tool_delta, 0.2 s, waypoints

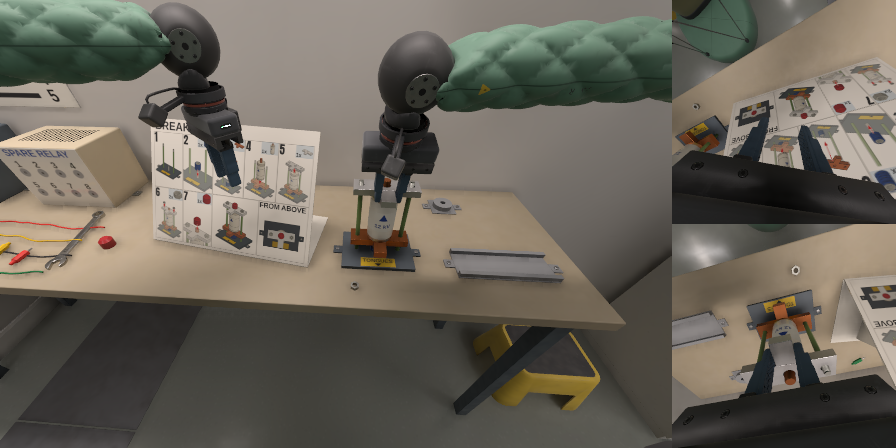R 99 261 395, 1 98 22, -100 0 7, 27. L -212 240 434, 0 100 0, -72 0 69, 42. Camera 453, 0 64 76, 100 0 0

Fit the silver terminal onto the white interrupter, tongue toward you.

R500500502500500500473 L500500500
